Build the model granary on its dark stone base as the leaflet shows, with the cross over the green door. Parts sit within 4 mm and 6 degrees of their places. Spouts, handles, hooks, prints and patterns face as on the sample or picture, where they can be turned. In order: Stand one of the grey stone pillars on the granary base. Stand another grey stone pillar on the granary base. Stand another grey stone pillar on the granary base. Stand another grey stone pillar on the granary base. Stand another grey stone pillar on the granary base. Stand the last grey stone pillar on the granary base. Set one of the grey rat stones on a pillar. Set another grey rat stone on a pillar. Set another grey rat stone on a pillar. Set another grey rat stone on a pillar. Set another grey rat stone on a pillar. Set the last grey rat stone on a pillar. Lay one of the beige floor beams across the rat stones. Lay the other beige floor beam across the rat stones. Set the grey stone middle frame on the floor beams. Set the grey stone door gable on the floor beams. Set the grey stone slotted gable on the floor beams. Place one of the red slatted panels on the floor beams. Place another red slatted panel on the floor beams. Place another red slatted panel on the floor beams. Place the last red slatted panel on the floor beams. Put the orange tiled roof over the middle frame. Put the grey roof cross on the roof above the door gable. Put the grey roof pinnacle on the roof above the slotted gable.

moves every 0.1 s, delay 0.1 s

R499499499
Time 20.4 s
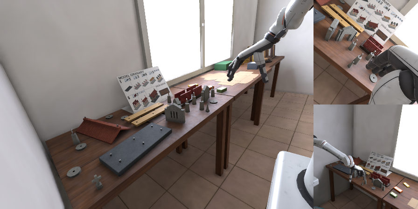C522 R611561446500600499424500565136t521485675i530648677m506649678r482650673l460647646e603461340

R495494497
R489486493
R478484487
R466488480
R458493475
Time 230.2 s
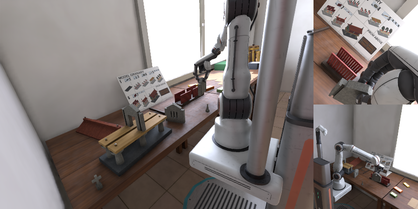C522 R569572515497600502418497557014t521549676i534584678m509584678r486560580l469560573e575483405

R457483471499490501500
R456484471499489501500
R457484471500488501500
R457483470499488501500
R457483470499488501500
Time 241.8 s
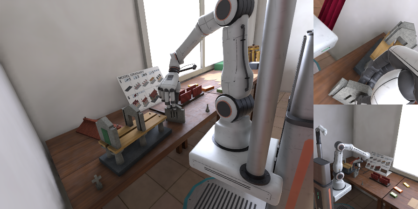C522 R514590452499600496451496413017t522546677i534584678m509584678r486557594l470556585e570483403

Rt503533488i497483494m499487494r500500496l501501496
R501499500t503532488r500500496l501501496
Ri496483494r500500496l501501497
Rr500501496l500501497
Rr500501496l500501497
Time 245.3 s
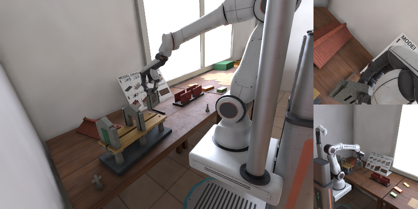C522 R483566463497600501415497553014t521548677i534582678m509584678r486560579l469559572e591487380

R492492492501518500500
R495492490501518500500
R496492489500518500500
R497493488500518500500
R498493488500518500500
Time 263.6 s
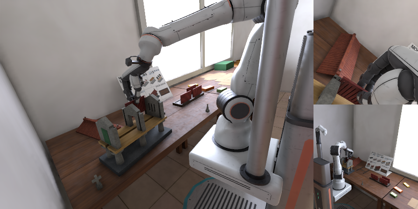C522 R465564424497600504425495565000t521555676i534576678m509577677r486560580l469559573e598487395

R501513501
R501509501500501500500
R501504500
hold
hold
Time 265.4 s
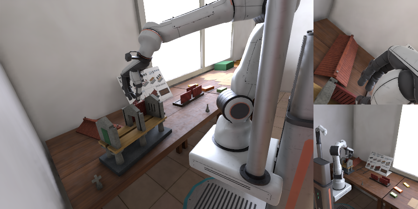C522 R466557425497600504425495566020t521545676i534588678m509587678r486557588l469557579e599487395

R516505550l501500502
R518509550500501500500r500500503l501500502
R520511549r500500503l500500502
R522511548501502500500l500500502
R524510546l500499502
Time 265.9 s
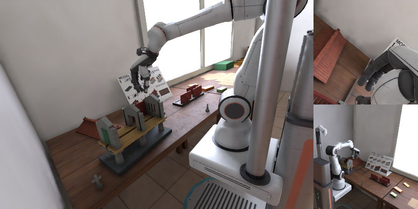C522 R474558450497600503426496567021t521545676i534588678m509587678r486557593l469556582e597487385

R526511545501502500500
R528511544l501499501
R530511543501502499500
R532511543
R533511541501502500500
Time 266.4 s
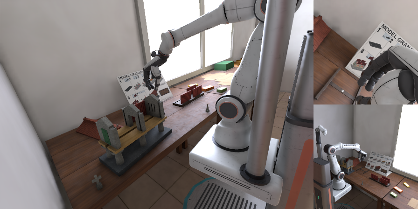C522 R489564474497600502427496569021t521545676i534588678m509587678r486557594l470555584e590486380

R535510538
R536511536501502499500
R537510535
R539511534500502499500
R541511532
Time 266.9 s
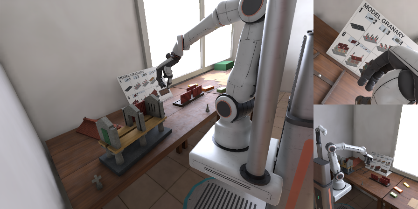C522 R508569495497600502429496570021t521545676i534588678m509587678r486557594l470555584e580485382

R542510530
R543509528501501499500
R543511526500502499500
R541517523
R535523520
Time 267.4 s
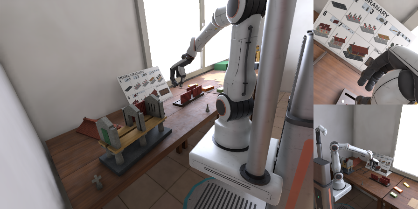C522 R531575511496600502431496572021t521545676i534588678m509587678r486557594l470555584e574483391

R522527512501501499500
R511527505
R503516500
R500504499
hold
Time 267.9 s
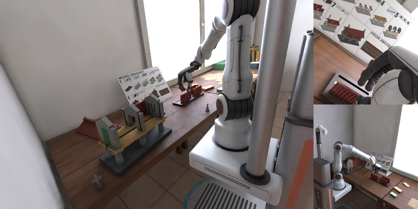C522 R542587517497600502431496573021t521545676i534588678m509587678r486557594l470555584e573483400

hold
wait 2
R500500499
R499500499
hold
R500499499
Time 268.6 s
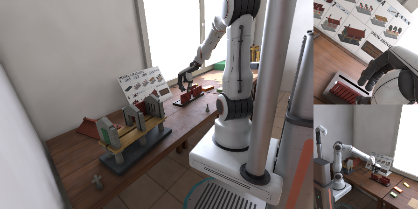C522 R542587516497600502432496573021t521545676i534588678m509587678r486557594l470555584e573483400

hold
hold
R500508500t500504500i500495500m500496500
R500516500
R500517499t500504500i500494500m500495500
R500513499t500504500i500494500m500495500
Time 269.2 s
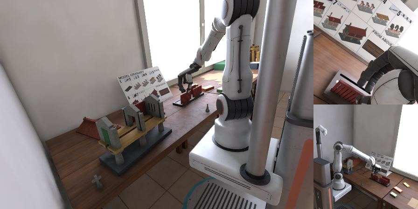C522 R542591516497600502431497573015t521548676i534584678m509584678r486557594l470555584e573483401

R500506500t500504500i500494500m500495500
R500502500t500504500i500494500m500495500
Rt500504500i500494500m500495500
Rt500499500i499499499m500495500
Rt500505498i499496498m500499499
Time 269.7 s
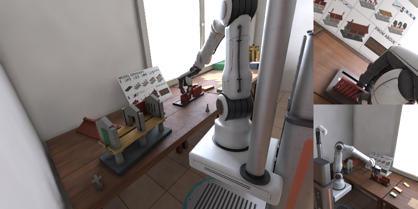C522 R542594516497600502431496573003t521552677i535577679m509577678r486557594l470555584e573483403

Rt501515495i498493497m500496497r500500496l500501497
Rt502525491i497489496m499492495l501500496
Rt503525491i497488496m499490495r500500496l501501496
Ri497487495r500500496l501501496
Rr500500496
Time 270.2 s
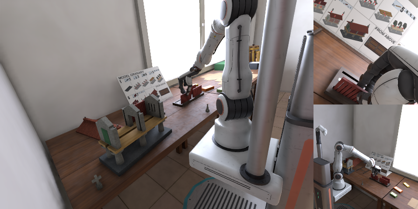C522 R542595516497600502432496573000t521554676i533576678m508576677r486557590l470556581e573483403

R500498499r500501496l500501497
R500490499r499501496l500501497
R499479499
R494467496r499501496l500501497
R487459491
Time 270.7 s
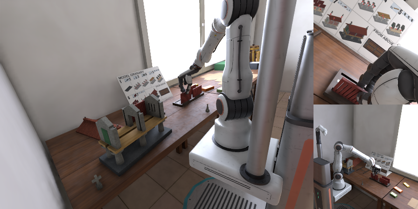C522 R541590516497600502432496573000t521554676i534575678m509576677r486558584l470558576e573483400

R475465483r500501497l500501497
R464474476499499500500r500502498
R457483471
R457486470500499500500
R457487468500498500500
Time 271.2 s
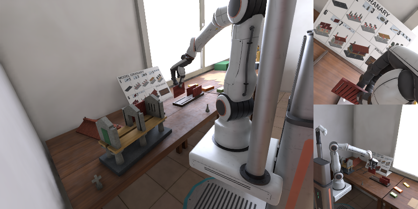C522 R526574506498600502431497572000t521554676i534575678m509576677r486560580l469559572e575484387

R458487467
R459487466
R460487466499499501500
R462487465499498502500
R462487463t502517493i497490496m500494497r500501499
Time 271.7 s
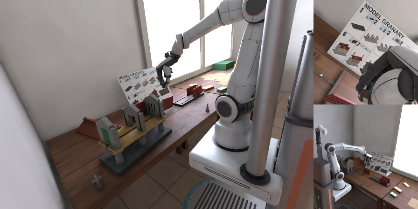C522 R503567488499600503430497571000t522561674i533572677m508572675r486560580l469559572e583485380

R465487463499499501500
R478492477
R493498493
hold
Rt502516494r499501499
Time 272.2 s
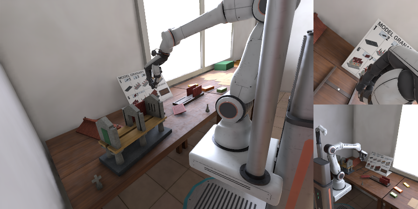C522 R489562475498600503429497570000t522561674i533572677m509572675r486561579l469559572e590486380

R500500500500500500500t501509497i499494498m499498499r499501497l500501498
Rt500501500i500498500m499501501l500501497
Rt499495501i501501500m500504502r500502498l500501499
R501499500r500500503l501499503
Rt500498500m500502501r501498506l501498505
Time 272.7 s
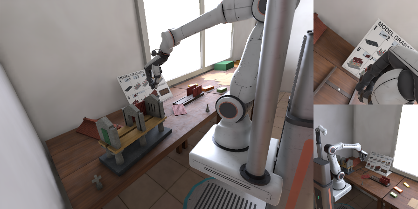C522 R489562475498600502429497570000t521559675i534573678m508573676r485562577l468560569e589486380

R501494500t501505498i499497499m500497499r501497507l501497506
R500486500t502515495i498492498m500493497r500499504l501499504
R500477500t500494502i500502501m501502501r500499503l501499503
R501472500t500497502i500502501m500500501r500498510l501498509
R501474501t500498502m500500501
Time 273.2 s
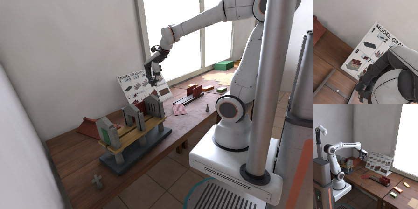C522 R489557474498600502429497570000t521559674i534572678m509573677r486559585l469558577e590486380

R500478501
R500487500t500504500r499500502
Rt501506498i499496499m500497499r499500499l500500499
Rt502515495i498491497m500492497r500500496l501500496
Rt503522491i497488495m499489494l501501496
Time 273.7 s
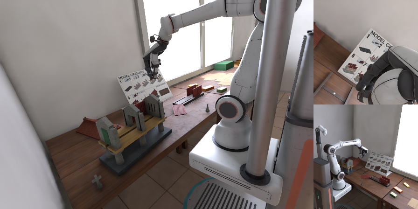C522 R489547475498600502429497570000t521558676i534573678m509573678r486557594l470555585e590486380

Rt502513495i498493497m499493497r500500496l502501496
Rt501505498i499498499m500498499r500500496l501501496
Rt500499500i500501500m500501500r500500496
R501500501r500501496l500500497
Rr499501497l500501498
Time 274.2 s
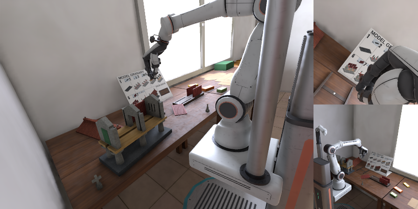C522 R489547475498600502429497570000t521559676i533572678m509572677r486557587l470557578e590486380

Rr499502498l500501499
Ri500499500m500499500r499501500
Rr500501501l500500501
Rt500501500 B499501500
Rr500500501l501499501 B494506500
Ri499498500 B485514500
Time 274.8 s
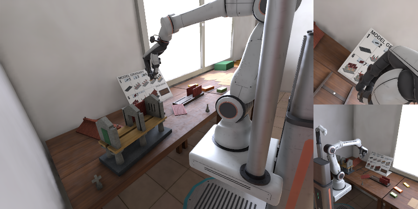C522 R489548475498600502429497570000t521558676i534573678m509572678r486559585l469558577e590486380

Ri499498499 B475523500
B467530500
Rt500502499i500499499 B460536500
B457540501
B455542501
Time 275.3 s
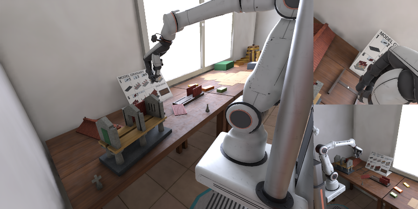C522 R492547452498600502429497570000t521558676i533573678m509573678r486558586l470557578e592486360

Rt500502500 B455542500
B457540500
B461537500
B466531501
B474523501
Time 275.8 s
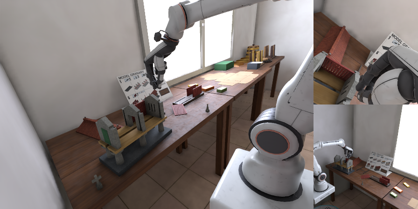C522 R495547419498600503429497570000t521558676i534573678m509573678r486558586l470557578e596486327

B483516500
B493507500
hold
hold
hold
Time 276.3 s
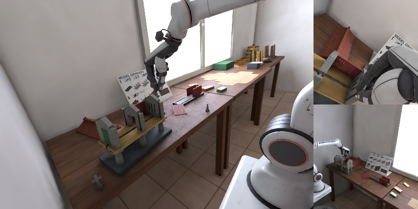C522 R496547411498600503428497570000t521559676i534573678m509573678r486558586l470557578e597486316

hold
R503497508500502500500
R506496517500505500500t499493501i501508502m501508501r500500501l501500501
R509503523499511501500t499471503i503529504m501529503r500500503l501499503
R510512525499516501500t500456502i501541502m501545502l501497504
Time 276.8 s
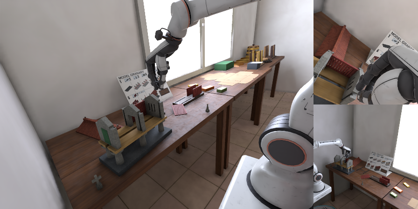C522 R498547416498600502433497574001t521555677i534577679m509577678r486558586l470557578e596486317

R508515523500517501500t501459499i499537499m499534499r500500503l501498504
R507514520500518501500t501474498i497519498m499524498r500500503l500500503
R507514519500518501500t500490498i499513497m499511498r500500503l500500502
R508515519501518501500t500497499m500507499r500500503l500501502
R508514519501518501500i500505499r500499502
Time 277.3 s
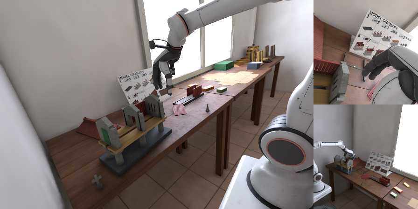C522 R502554428496600501460497592093t521508677i534622678m509624678r486558592l470555583e592485321

R507514519501518500500r500499502
R507514519501518500500
R507514518501518501500
R507514519501518501500
R506514519501518501500
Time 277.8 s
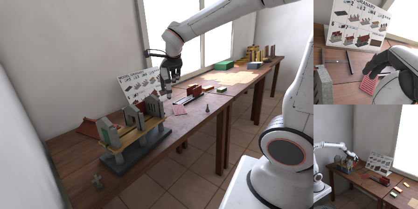C522 R506562438494600503494497600096t521508676i533625678m509625678r486557594l470556585e586484327

R507514519500519501500
R507514518501518500500
R507514518501518500500
R507514518501518501500
R507514519501518501500
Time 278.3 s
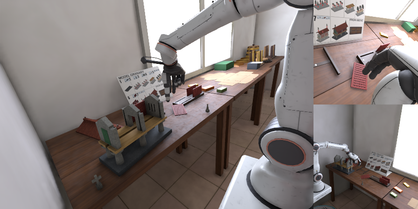C522 R510570449494600505529497596096t521508676i533625678m509625678r486557594l470556585e578483337

R507514519501518500500
R506513518501517500500
R507514518501517501500
R507514518501518501500
R507514519502518500500
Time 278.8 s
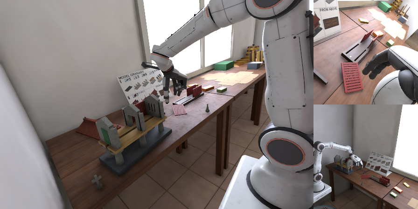C522 R514578460494599509560497580096t521508676i533625678m509625678r486557594l470556585e568485348

R507514518502518500500
R507514518501517501500
R507513518501517501500
R507513518501518500500
R507513518501518500500
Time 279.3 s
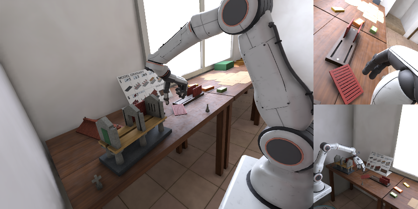C522 R518586470497599513583496555096t521508676i533625678m509625678r486557594l470556585e558491362

R507514518502517500500
R507514518502517500500
R507513519502517500500
R507515520502518501500
R507519521501517501500
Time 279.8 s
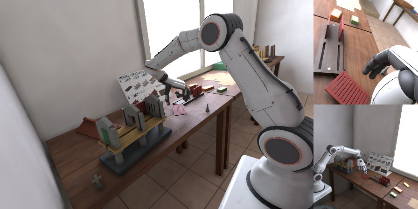C522 R521594481501599516597495523096t521508676i533625678m509625678r486557594l470556585e549501377

R507521518501512500500
R505521514501506500500
R503512507501502500500
R502503502
hold
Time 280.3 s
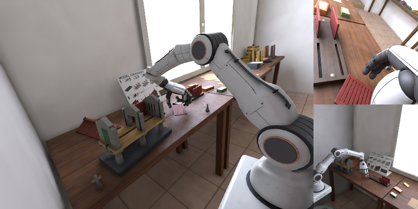C522 R524603489504599516600495507096t521508676i533625678m509625678r486557594l470556585e544512388

hold
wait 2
R500499498
R500498498
hold
hold
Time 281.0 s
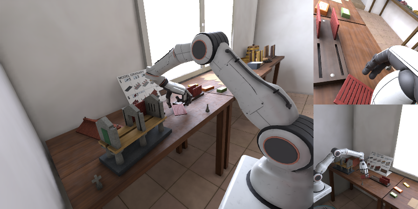C522 R524603488504599517600495508096t521508676i533625678m509625678r486557594l470556585e544511388

hold
R501509498500500501500
R501517496
R501518496501501501500
R500512497
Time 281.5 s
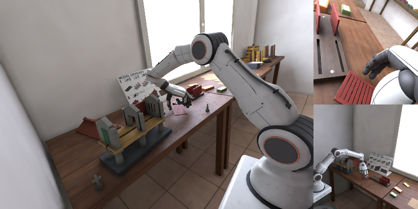C522 R524608488503599517600496507096t521508676i533625678m509625678r486557594l470556585e544512388

R501506497500500501500
hold
hold
hold
Rt500506500i500495500m500495500
hold
